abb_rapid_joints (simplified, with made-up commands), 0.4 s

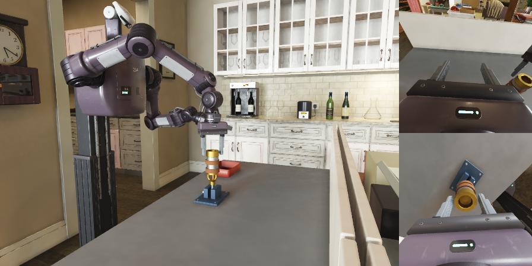R joints 110 -4 -129 76 -54 29 41, 525 21 193, 0 0 -100, -76 -65 0, 61. L joints -25 30 -11 135 18 -37 -162, 500 232 261, 95 0 -31, 0 -100 0, 76. Torso joints 794. Base. Camera 977 -976 420, -45 88 -14, 89 45 -1
T_ROB_R: MoveAbsJ [110.1,-3.7,-129.3,75.7,-54.4,28.7,40.9], v10, fine, tool0;
T_ROB_R: g_MoveTo 61.1;
T_ROB_L: MoveAbsJ [-25.3,30.5,-10.7,134.6,17.9,-36.7,-161.9], v10, fine, tool0;
T_ROB_L: g_MoveTo 75.8;
Set_torso [793.7];
Set_base [0.0,0.0,0.0];

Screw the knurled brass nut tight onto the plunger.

T_ROB_R: MoveAbsJ [110.3,-4.0,-129.6,75.9,-54.1,28.9,-9.2], v10, fine, tool0;
T_ROB_L: MoveAbsJ [-25.4,30.5,-10.6,134.7,17.9,-36.7,-161.8], v10, fine, tool0;
Set_base [-0.2,0.0,0.0];
